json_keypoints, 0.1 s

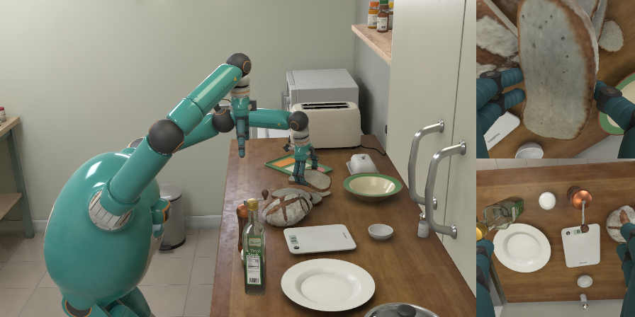R 449 -139 1302, 1 0 -100, 0 100 0, 126, tips 0 -75 146, 12 74 147, -12 74 147. L 676 209 1040, 17 15 -97, 58 79 22, 65, tips 0 43 145, 12 -39 142, -12 -39 142. Base. Camera 507 -1727 1867, -4 93 -36, 100 3 -4
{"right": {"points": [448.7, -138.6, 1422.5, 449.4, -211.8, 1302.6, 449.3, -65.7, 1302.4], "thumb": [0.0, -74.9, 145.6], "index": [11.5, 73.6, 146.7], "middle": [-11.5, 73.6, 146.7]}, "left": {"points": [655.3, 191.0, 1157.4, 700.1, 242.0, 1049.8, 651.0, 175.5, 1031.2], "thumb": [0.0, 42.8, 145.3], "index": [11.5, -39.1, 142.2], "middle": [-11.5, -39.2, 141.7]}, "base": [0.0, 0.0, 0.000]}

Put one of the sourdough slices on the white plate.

{"right": {"points": [451.0, -141.1, 1421.7, 451.3, -214.0, 1301.6, 451.2, -67.9, 1301.7]}, "left": {"points": [657.1, 188.6, 1156.8, 697.4, 234.2, 1047.6, 656.8, 179.2, 1032.2], "thumb": [0.0, 40.0, 145.0], "index": [11.5, -36.7, 142.4], "middle": [-11.5, -37.2, 141.7]}, "base": [41.7, -13.1, -0.101]}
